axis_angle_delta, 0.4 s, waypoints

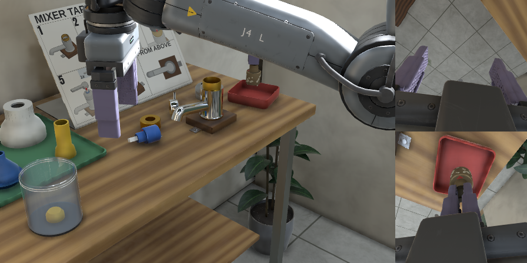R 242 -567 971, 1 0 -100, 8 -100 0, 9. L 426 114 1134, 0 0 -100, 0 -100 0, 94. Base. Camera 238 740 1453, 11 -87 -48, -99 -12 0

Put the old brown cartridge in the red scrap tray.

right position: -0.1 0.0 -0.1; rotation: -0.98 0.17 -0.07 0.3; gripper: 0.0
left position: 0.0 0.0 0.0
base: 0.0 0.0 0.0
